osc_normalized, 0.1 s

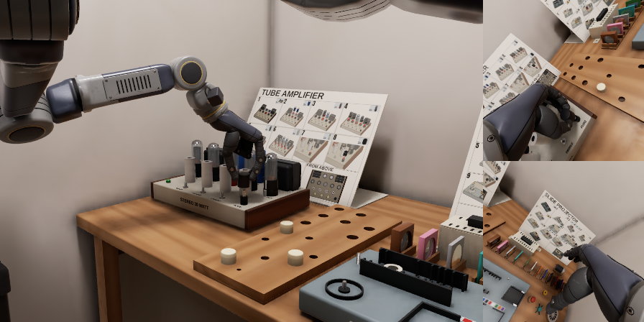R 481 -313 332, 0 0 -100, 100 0 0, 96, tips 15 -12 123, 21 106 124, 4 106 125, -13 107 122, -28 104 102. L 514 265 114, 0 0 -100, -90 44 0, 19, tips 14 -28 124, 24 -61 126, 6 -62 125, -10 -43 56, -22 -42 51. Base. Camera -147 -355 342, 71 67 -22, 69 -73 0

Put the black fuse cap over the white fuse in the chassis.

[0.000, 0.000, 0.000, 0.000, 0.000, 0.000, -1.00, 0.000, 0.000, 0.000, 0.000, 0.000, 0.000, 0.000, 0.000, 0.000, 0.000, 0.000, 0.000, 0.000, 0.000, 0.000, 0.010, 0.001, -0.003, -0.048, 0.032, -0.001, 0.94, 0.000, 0.000, 0.000, 0.000, 0.000, 0.000, 0.000, 0.000, 0.000, 0.000, 0.000, 0.000, 0.000, 0.000, 0.000, 0.000, 0.000, 0.000]
